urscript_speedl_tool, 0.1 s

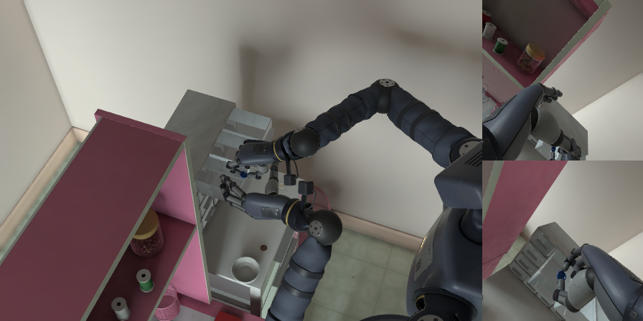R -21 1332 918, -27 96 8, -95 -28 13, 8, tips 18 30 107, 18 62 108, 6 44 65, -10 41 58, -22 41 52. L -3 1105 764, -23 21 95, 96 -11 26, 96, tips 15 12 123, 21 -106 124, 4 -106 125, -13 -107 122, -28 -104 102. Camera 1663, -2 81 59, 100 2 0

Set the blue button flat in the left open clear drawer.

speedl(in_tool([-0.035, 0.125, 0.062, 0.65, 0.13, -0.24]), a=5) # right
rq_move(255) # right
set_thumb([0.000, 0.000, 0.000]) # right
set_index([0.000, 0.000, 0.000]) # right
set_middle([0.000, 0.000, 0.000]) # right
set_ring([0.000, 0.000, 0.000]) # right
set_little([0.000, 0.000, 0.000]) # right
speedl(in_tool([0.000, 0.000, 0.000, 0.00, 0.00, 0.00]), a=5) # left
rq_move(0) # left
set_thumb([0.000, 0.000, 0.000]) # left
set_index([0.000, 0.000, 0.000]) # left
set_middle([0.000, 0.000, 0.000]) # left
set_ring([0.000, 0.000, 0.000]) # left
set_little([0.000, 0.000, 0.000]) # left
